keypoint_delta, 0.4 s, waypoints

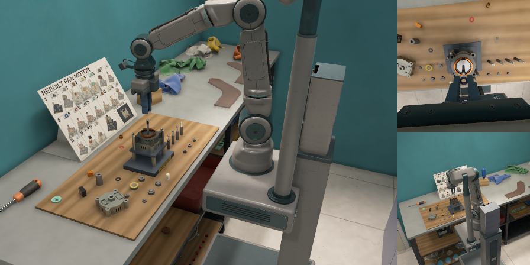R -168 598 1222, 1 100 0, 38 0 93, 14. Base. Camera 827, 1 49 87, 100 -2 0

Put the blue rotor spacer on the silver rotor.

R501534498501500505497500497 B500500500
